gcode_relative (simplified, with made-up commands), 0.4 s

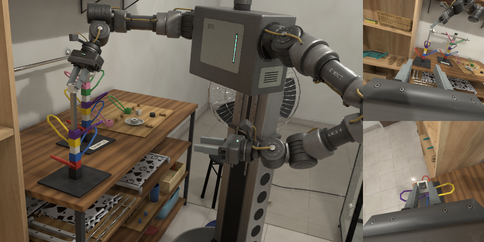R 613 -180 364, 57 32 -76, 49 -87 0, 23. L 380 235 267, 57 -82 -8, -82 -57 0, 54. Base. Camera 1026 981 703, -57 -75 -35, -81 58 8

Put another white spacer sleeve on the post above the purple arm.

T1 G91 G1 X0.3 Y-0.1 Z-73.7 A0.0 B0.0 C0.0 S0.0
